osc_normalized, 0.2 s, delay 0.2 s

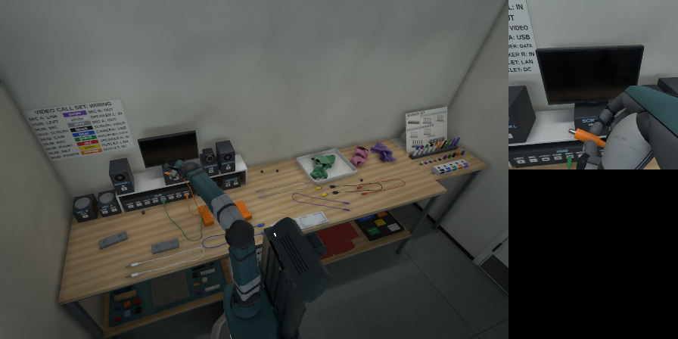R 264 -549 381, 60 -27 -75, -41 -91 0, 2, tips 18 34 107, 19 56 108, 7 45 63. Base. Camera 241 497 1282, -27 -70 -66, -94 33 3

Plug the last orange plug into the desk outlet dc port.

[0.000, 0.000, 0.000, 0.000, 0.000, 0.000, 1.00, 0.000, 0.000, 0.000, 0.000, 0.000, 0.000, 0.000, 0.000, 0.000, -0.105, 0.000, 0.000]
